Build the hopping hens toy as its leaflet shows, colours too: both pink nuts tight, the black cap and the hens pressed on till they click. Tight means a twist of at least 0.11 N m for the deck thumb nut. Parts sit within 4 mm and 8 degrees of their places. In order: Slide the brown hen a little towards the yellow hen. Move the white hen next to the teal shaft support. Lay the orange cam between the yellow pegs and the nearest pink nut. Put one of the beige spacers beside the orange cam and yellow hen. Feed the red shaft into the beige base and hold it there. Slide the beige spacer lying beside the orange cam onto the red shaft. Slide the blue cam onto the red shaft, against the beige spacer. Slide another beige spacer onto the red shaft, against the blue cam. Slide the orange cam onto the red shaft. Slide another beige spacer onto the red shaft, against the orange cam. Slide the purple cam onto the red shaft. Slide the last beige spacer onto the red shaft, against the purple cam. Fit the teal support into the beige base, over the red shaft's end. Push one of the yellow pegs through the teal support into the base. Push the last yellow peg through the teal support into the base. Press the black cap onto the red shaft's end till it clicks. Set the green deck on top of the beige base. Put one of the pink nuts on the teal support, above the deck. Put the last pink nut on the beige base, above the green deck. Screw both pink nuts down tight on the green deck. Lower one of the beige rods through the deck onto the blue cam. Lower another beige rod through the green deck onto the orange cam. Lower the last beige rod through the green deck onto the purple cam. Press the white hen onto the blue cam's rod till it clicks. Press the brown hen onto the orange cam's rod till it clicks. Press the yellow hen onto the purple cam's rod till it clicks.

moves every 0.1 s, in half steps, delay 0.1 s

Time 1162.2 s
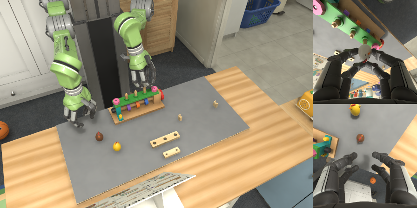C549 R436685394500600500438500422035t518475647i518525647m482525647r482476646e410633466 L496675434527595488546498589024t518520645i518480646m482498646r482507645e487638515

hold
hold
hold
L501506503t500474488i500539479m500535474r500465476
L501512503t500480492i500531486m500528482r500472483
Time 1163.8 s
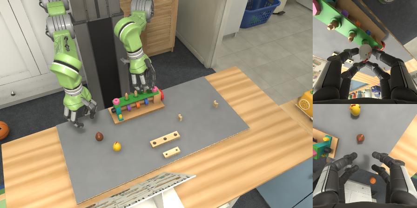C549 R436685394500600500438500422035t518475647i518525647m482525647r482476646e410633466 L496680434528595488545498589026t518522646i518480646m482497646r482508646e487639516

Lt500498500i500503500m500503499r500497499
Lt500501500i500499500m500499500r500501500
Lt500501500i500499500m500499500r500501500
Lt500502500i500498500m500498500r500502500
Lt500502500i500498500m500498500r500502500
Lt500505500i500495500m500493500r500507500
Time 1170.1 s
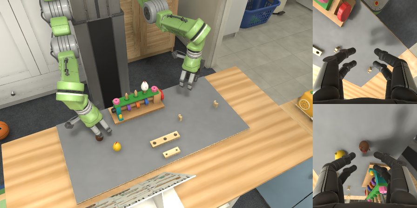C549 R451698393520596517439499579043t518471647i518529647m482529647r482470647e413648455 L541685446500600500545500589043t518529647i518470647m482471647r482530647e503637512

R499532502497500501500
R499540502
R499538502
R499530502
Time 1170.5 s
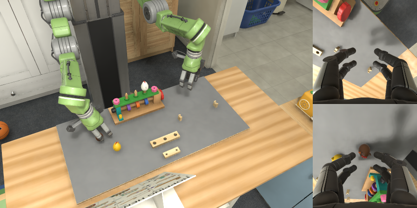C549 R451704393520597516439500579043t518471647i518529647m482529647r482470647e413650456 L541685446500600500545500589043t518529647i518470647m482471647r482530647e503637512

R499520502
R499512502
hold
hold
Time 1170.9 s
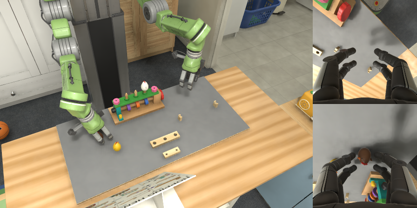C549 R451708393520597516439500579043t518471647i518529647m482529647r482470647e413652456 L541685446500600500545500589043t518529647i518470647m482471647r482530647e503637512

hold
Rt500505500i500494500m500495500r500505500
hold
Rt500505500i500494500m500495500r500505500
Rt500505500i500494500m500495500r500505500
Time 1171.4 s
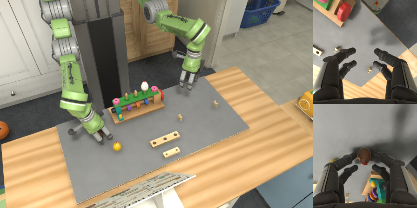C549 R451708393520597516439500579034t518475647i518525647m482525647r482474647e413652456 L541685446500600500545500589043t518529647i518470647m482471647r482530647e503637512

Rt500505500i500494500m500495500r500505500
Rt500505500i500494500m500495500r500505500
Rt500500499i500499499m500495500r500505500
Rt500500499m500495500r500505500
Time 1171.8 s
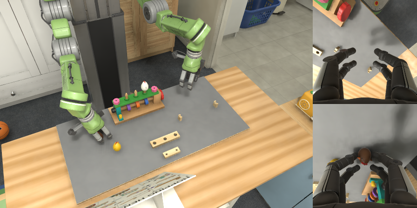C549 R451708393520597515439500579028t518478647i518522648m482520647r482480647e413652456 L541685446500600500545500589043t518529647i518470647m482471647r482530647e503637512

Rm500495500r500505500
Rm500495500r500505500
Rm500494500r500505500
Rm500494500r500505500
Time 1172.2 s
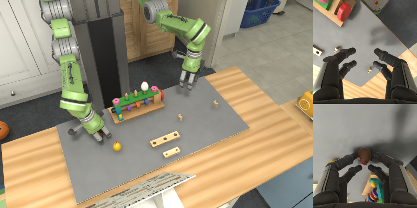C549 R451708393520597516439500579029t518477647i518522647m482514647r482485647e413652456 L541685446500600500545500589043t518529647i518470647m482471647r482530647e503637512

Ri500499500m500494500r500505500
Rm500494500r500505500
Rm500494500r500505500
Rr500505500
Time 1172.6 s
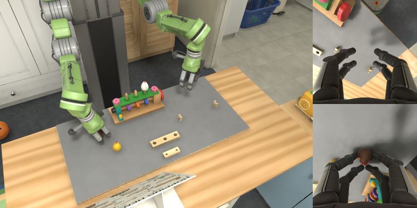C549 R451708393520597516439500579030t518477647i518523647m482507647r482491647e413652456 L541685446500600500545500589043t518529647i518470647m482471647r482530647e503637512

Rt500503499i500495498m500496498r500503498
Rt500506498i500489497m500492495r500508496
Rt500508498i500488496m500489494r500510495
hold
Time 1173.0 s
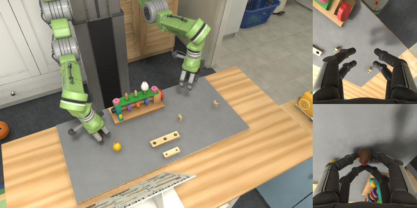C549 R451708393520597516439500579027t518478646i518521646m482505646r482493646e413652456 L541685446500600500545500589043t518529647i518470647m482471647r482530647e503637512

Rt500508498i500490497
hold
hold
R499472502
R500442504500502500500
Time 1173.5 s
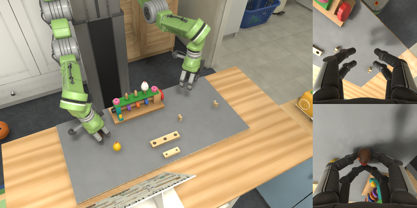C549 R450708393520597516439500579026t518478646i518520646m482505646r482493646e413652456 L541685446500600500545500589043t518529647i518470647m482471647r482530647e503637512

R507418508500516500500
R515412514500532500500
R522424519501546498500
R525444523501554498500
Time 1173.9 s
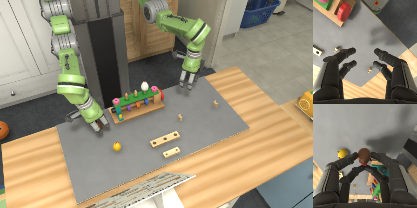C549 R453692394522597511452501588026t518478646i518520646m482505646r482493646e413648458 L541685446500600500545500589043t518529647i518470647m482471647r482530647e503637512

R526462524501558498500
R526472524500558500500
R526480524502558501500
R525484523501558498500
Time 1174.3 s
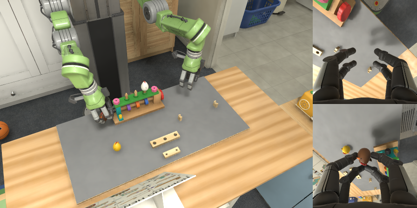C549 R458685399525597501491501600026t518478646i518520646m482505646r482493646e412647464 L541685446500600500545500589043t518529647i518470647m482471647r482530647e503637512

R522486524501558498500
R522486524500558500500
R522488524500558500500
R522488524500556500500
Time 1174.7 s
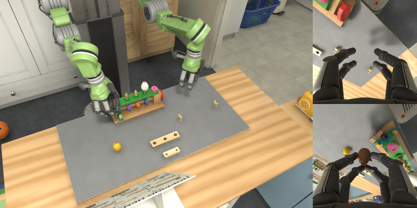C549 R463682403524597490533501594026t518478646i518520646m482505646r482493646e412647471 L541685446500600500545500589043t518529647i518470647m482471647r482530647e503637512

R519488525500556500500
R519488525500558500500
R519490525500558500500
R519488525498558499500
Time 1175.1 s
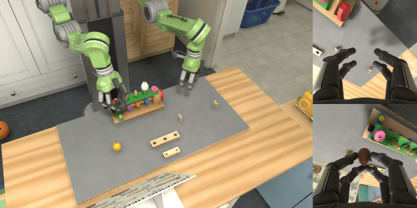C549 R467680407518597481568501573026t518478646i518520646m482505646r482493646e412646476 L541685446500600500545500589043t518529647i518470647m482471647r482530647e503637512

R518488527498558499500
R518488527500558500500
R518488527500558500500e517490502
R517488528500558500500
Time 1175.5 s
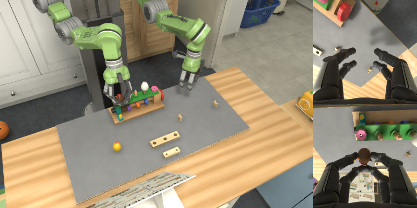C549 R471677412508596475592502539026t518478646i518520646m482505646r482493646e414644479 L541685446500600500545500589043t518529647i518470647m482471647r482530647e503637512

R517490528500558500500
R516488527500560500500
R517488530501560498500
R517488530500558500500
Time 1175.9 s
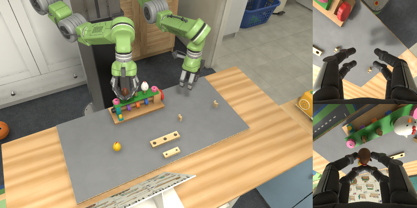C549 R475675418497596473600502497026t518478646i518520646m482505646r482493646e418640479 L541685446500600500545500589043t518529647i518470647m482471647r482530647e503637512

R517490530500558500500
R517490530500558500500
R516494532500558500500
R515496529500554500500
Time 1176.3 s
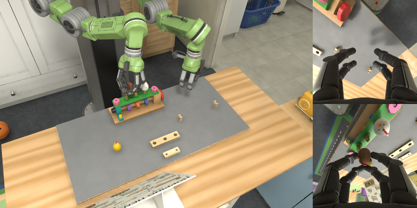C549 R478674424486596477590502457026t518478646i518520646m482505646r482493646e423633478 L542685446500600500545500589043t518529647i518470647m482471647r482530647e503637512

R511502523500540500500
R506506516501526498500
R502506510501516498500
hold
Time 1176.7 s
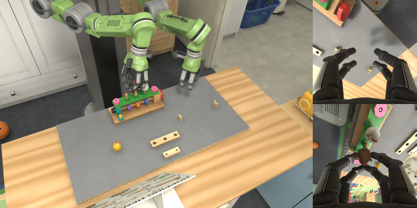C549 R481674428481596481576502435026t518478646i518520646m482505646r482493646e426628478 L542685446500600500545500589043t518529647i518470647m482471647r482530647e503637512

hold
hold
R497500501500500500500
hold
hold
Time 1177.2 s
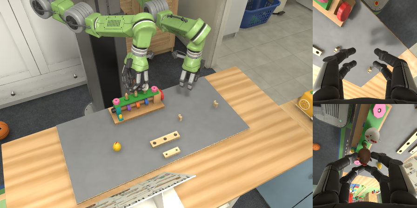C549 R481675428481596481575502434026t518478646i518520646m482505646r482493646e427628478 L542685446500600500545500589043t518529647i518470647m482471647r482530647e503637512

hold
R498506499499500502500
R498510499498498504500
R500512500
R500510500499498502500
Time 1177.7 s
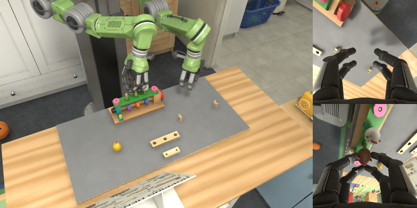C549 R481676428479596481575503434026t518478646i518520646m482505646r482493646e427628477 L542685446500600500545500589043t518529647i518470647m482471647r482530647e503637512

R499510502
R499508502
R498506504
R496506503
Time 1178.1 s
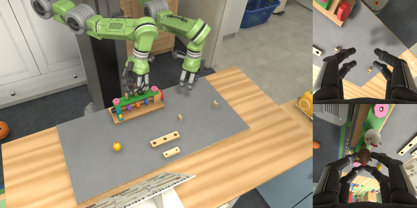C549 R481678428478596481575504434026t518478646i518520646m482505646r482493646e428629477 L542685446500600500545500589043t518529647i518470647m482471647r482530647e503637512

hold
R497502501
hold
hold
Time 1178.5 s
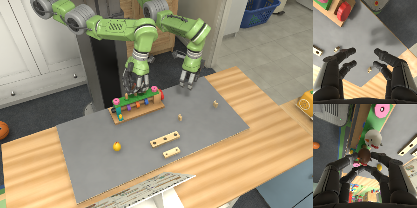C549 R481679428478596480575504434026t518478646i518520646m482505646r482493646e427630478 L542685447500600500545500589043t518529647i518470647m482471647r482530647e503637512

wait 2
R496502503t500512496i500486496m500486493r500514493
R498504504501502498500t500522490i500472488m500473483r500527483
Rt500532483i500458476m500461469r500539470
Rt500532483i500456474m500460468r500540469
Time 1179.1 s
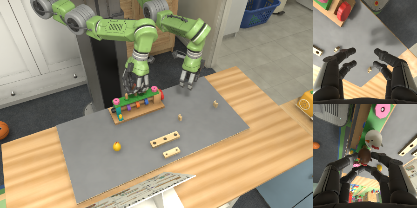C549 R481680428479596481575503434025t518479646i518521646m482504646r482494646e427630478 L542685447500600500545500589043t518529647i518470647m482471647r482530647e503637512

R497502501i500455473m500460468r500540469
R497504501
R497506501
R497510501
R497514501
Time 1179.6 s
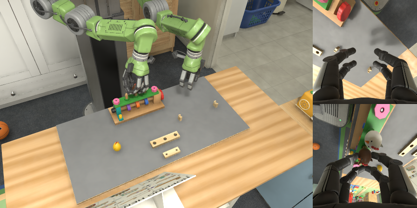C549 R481680428479596481575503434024t518481645i518520646m482504645r482495645e427630478 L542685447500600500545500589043t518529647i518470647m482471647r482530647e503637512

R496516503
R496518503
R496520500
R496518500
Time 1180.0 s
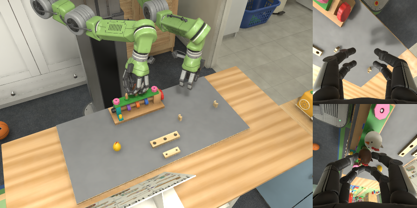C549 R481681428480596481575503434024t518481645i518521646m482504645r482495645e427631477 L541685447500600500545500589043t518529647i518470647m482471647r482530647e503637512

hold
R496512503
R496506503
R495500502
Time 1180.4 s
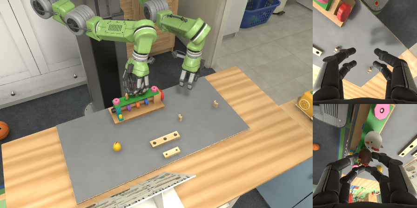C549 R481681428480596481575503434024t517481645i518521646m482504645r482495645e427631477 L541685447500600500545500589043t518529647i518470647m482471647r482530647e503637511

R495494502
R496488503
R499482502
R497476501
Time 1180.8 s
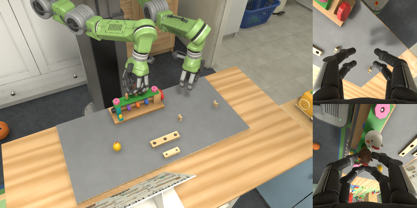C549 R481680428479596481575503434024t518481645i518521646m482504645r482495645e427630478 L542685446500600500545500589043t518529647i518470647m482471647r482530647e503637512

R497476501
R497482501
R499488502
hold
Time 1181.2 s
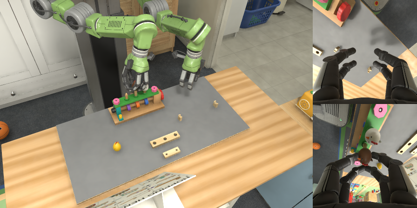C549 R481675428479596481575503434024t518481645i518521646m482504645r482495645e427628478 L542685447500600500545500589043t518529647i518470647m482471647r482530647e503637512

R497496501
hold
hold
hold
